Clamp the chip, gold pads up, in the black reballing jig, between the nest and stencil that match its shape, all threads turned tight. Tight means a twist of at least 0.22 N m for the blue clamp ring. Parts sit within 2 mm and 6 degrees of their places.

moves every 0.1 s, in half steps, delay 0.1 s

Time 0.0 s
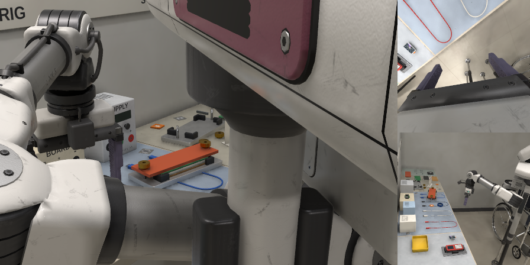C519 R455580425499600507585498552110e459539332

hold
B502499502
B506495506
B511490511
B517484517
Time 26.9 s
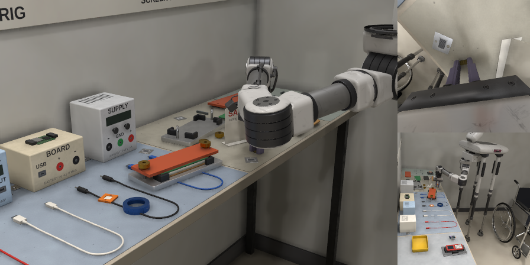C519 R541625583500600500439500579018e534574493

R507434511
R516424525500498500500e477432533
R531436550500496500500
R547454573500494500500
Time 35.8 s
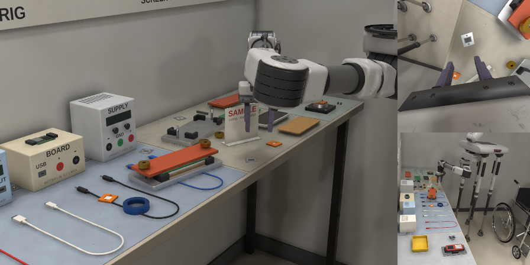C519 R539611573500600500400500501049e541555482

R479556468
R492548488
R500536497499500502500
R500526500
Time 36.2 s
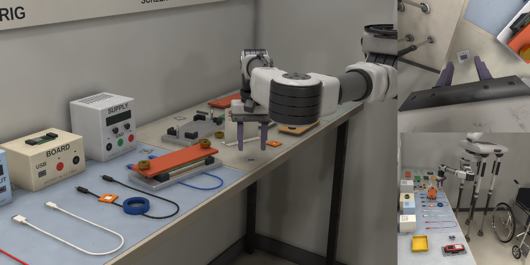C519 R536621569500600500400500498049e544561478

R500514500
hold
hold
hold
hold
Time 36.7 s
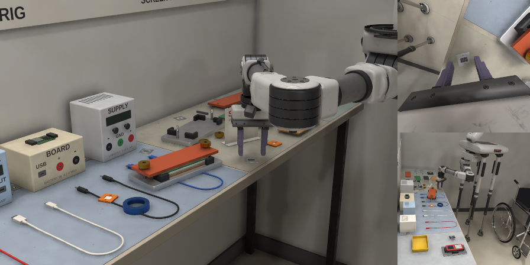C519 R536623569500600500400500498049e544562478

R499510502500500500497
R499518502501500498500
R499520502
R500516500
R500512500500500500497
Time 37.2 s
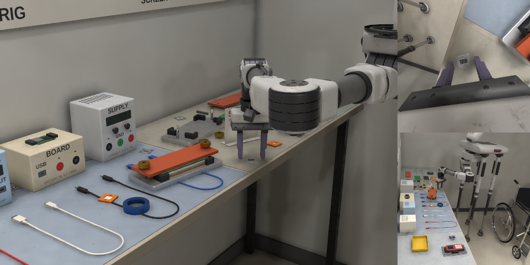C519 R536626569501600501400501498046e544564479

R500510500
hold
R500506500500500500497
hold
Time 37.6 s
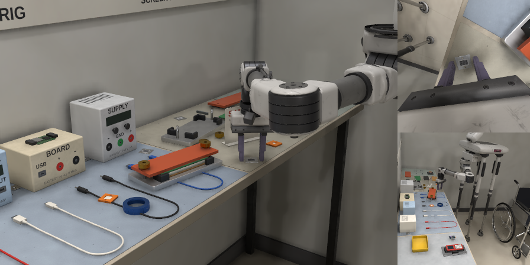C519 R536627569501600501400501498040e544564479

R500506500500500500497
hold
R500506500500500500497
hold
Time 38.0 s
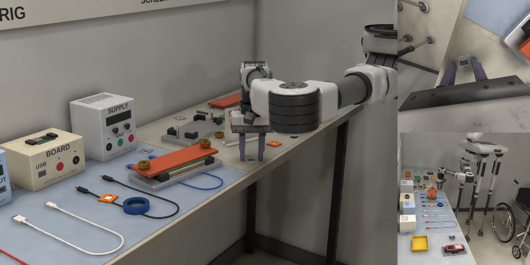C519 R536627569501600501400501498034e544564479

R500506500500500500497
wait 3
R498508499500500500496
R498510499501500498509
R500512500
Re500496500
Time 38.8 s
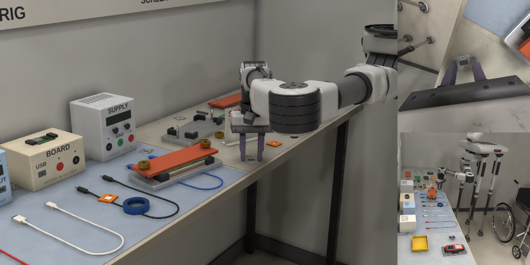C519 R536627569501600501400501498033e544564478

R500512500500500500500
R500510500499500502500
R500508500
R500504500500500500500
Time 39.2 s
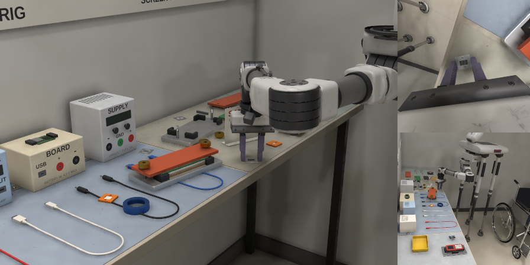C519 R536627570500600501400500498034e543563479

R500498500
R500490500
R500470500
R502452501
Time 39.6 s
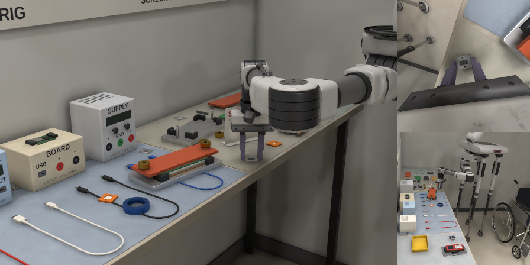C519 R536624570501600501400501498034e544562479

R509432515500502500500
R521422532500506500500
R537436560500510500500e456458559
R552460585500514500500
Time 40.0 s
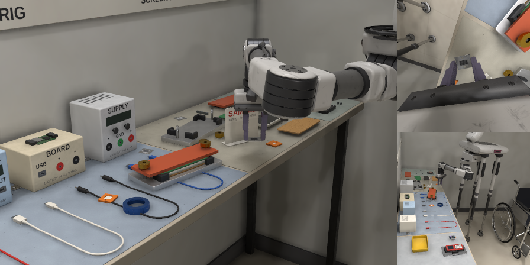C519 R540610576500600501400500502034e539555484

R563484604500516500500
R567496609500518500500
R568500610501518498500e442488638
R569500609501518498500e455484640
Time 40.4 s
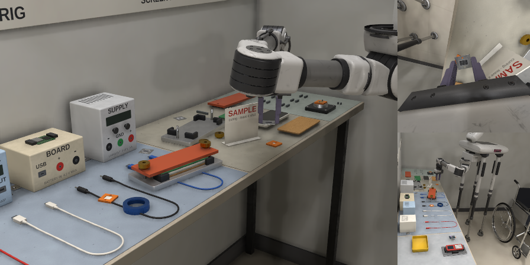C519 R554608597500600500401500514034e525551511

R569500609503518500500e470484647
R568500608502518501500
R567500609500518500500
R568500610500518500500
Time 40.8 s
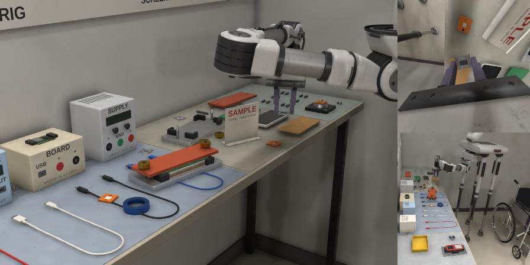C519 R568608619500600500404500527034e521548542

R568500610503518500500e517494639
R568500608503518500500e528494632
R568498608503518500500e537496627
R568498610500518500500e546504626
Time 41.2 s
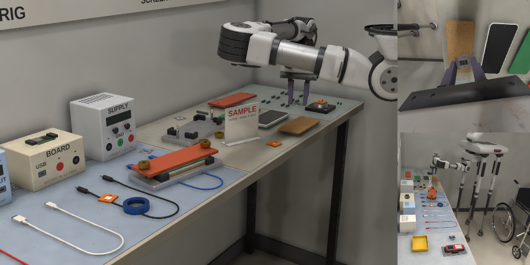C519 R583608641500600500408500539034e526548570

R567500609502518501500e555506620
R567500609502518501500e559504609
R567498609503518500500e566504601
R567500609501518498500e572508596
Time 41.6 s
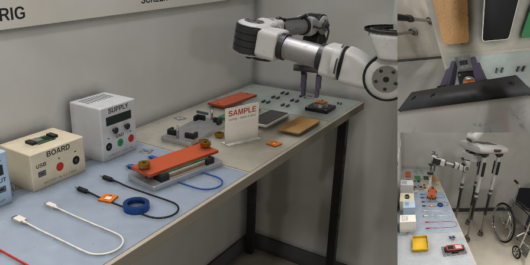C519 R597608664500600500414500551034e539549594

R562508603502516501500e576512588
R555516592502514501500e574516577
R539526567503510500500e553516549
R522538540503506500500
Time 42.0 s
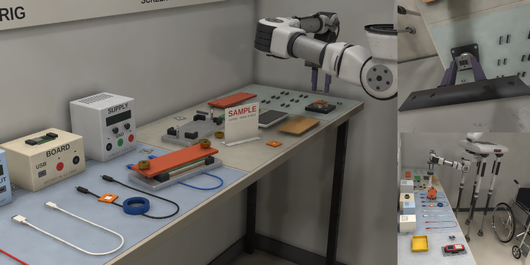C519 R609611682500600499419500559034e554551610

R506536518
R501528506500502500500
R497514500
hold
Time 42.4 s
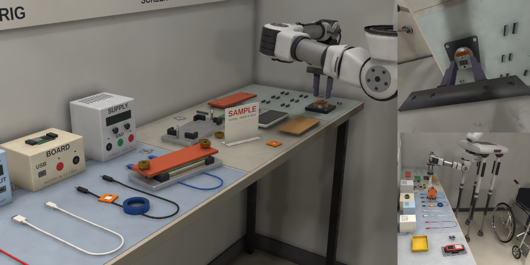C519 R610617684500600500420500560034e555555612

hold
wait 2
R498506499
R496512499500498500500
R496512499
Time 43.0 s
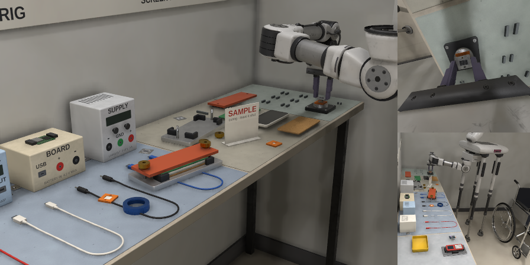C519 R610618684500600500420500560034e555555611

R498508499
R500508500
R500508500
R500506500
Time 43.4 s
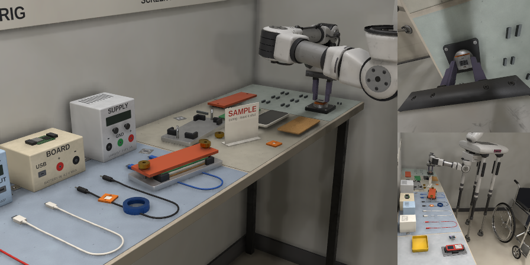C519 R610620684500600500420500560034e555556611

R500504500500500500512
hold
hold
hold
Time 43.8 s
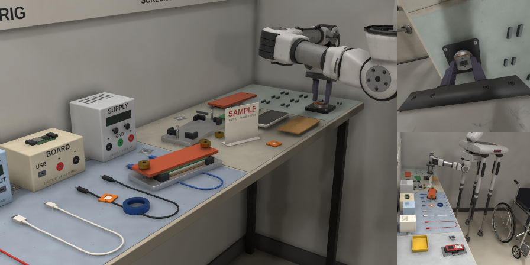C519 R610621684500600500420500560041e555557611

hold
hold
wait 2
R500480500
R500456500503500500500
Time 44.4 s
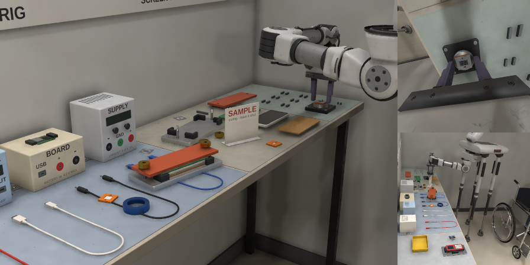C519 R610620684500600500420500560046e555556611

R500428500513500500500e487458484
R500414497524500501500e474450472
R496404492540500501500e454446448
R487410482551498500500e438454427
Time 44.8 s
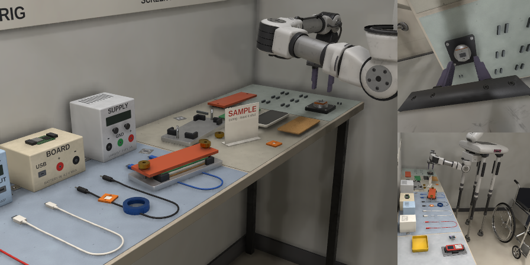C519 R609605684499599512420492559046e549547605

R470426461560494502500e420462398
R453446440562490503503
R439472419557488505500
R429490406546486506505
